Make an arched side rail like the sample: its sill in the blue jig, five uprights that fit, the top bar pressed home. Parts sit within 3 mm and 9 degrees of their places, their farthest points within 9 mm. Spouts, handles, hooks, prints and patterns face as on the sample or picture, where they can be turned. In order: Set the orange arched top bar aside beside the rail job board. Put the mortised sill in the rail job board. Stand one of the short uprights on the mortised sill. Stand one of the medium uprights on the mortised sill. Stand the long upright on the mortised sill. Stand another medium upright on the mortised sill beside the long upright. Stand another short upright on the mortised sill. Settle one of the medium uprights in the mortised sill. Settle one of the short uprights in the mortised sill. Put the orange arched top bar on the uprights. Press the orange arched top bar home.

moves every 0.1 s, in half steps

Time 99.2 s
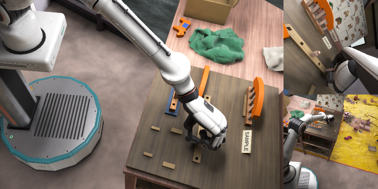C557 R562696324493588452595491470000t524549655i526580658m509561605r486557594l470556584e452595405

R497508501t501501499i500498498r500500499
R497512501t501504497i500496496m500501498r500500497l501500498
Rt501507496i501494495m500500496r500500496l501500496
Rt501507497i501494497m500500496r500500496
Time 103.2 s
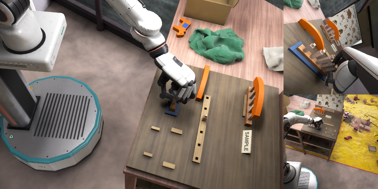C557 R542692363494588452594488467000t524550654i526579656m509564589r485561579l469559572e435574424

hold
R497500501501500498500
R496504499503498499500
R496506499503498497500
R497506497503498497500
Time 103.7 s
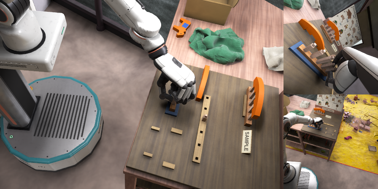C557 R542693362495588453594488468000t524550654i526579656m509564589r485561579l469559572e435574424

R498506499503498497500
R498506499
R498502499501498498500
hold
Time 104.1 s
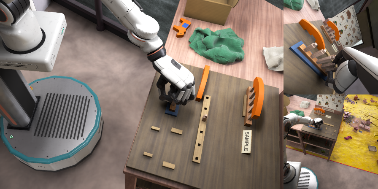C557 R542694362498589455594487469000t524550654i526579656m509564589r485561579l469559572e434574423

hold
hold
R496508499499504497500t502511495i502490495m500499501r500500501l501500501
R496512499498506495500t502514494i502488494
